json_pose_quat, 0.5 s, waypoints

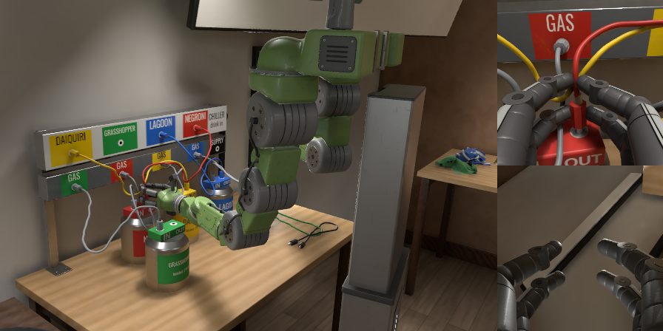R 427 -644 535, 30 -79 -53, 43 61 -66, 35, tips 18 -25 147, 18 25 147, -18 25 146, -18 -25 147. L 673 -134 230, 98 -21 2, -21 -98 -6, 1, tips 18 3 145, 18 -14 149, -18 -14 147, -18 12 146. Base. Camera -244 1055 767, 40 -87 -28, -90 -43 4
{"right": {"position": [0.427, -0.644, 0.535], "rotation": [0.239, 0.134, 0.865, -0.420], "gripper": 0.035, "thumb": [0.018, -0.025, 0.147], "index": [0.018, 0.025, 0.147], "middle": [-0.018, 0.025, 0.146], "ring": [-0.018, -0.025, 0.147]}, "left": {"position": [0.673, -0.134, 0.230], "rotation": [0.056, 0.693, -0.094, 0.713], "gripper": 0.001, "thumb": [0.018, 0.003, 0.145], "index": [0.018, -0.014, 0.149], "middle": [-0.018, -0.014, 0.147], "ring": [-0.018, 0.012, 0.146]}, "base": [0.000, 0.000, 0.000]}

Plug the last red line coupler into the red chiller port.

{"right": {"position": [0.427, -0.645, 0.535], "rotation": [0.238, 0.134, 0.865, -0.420], "index": [0.018, 0.025, 0.146]}, "left": {"position": [0.673, -0.133, 0.216], "rotation": [0.055, 0.695, -0.094, 0.710], "gripper": 0.000, "thumb": [0.018, -0.032, 0.118], "index": [0.018, 0.042, 0.099], "middle": [-0.018, 0.037, 0.105], "ring": [-0.018, -0.036, 0.106]}}
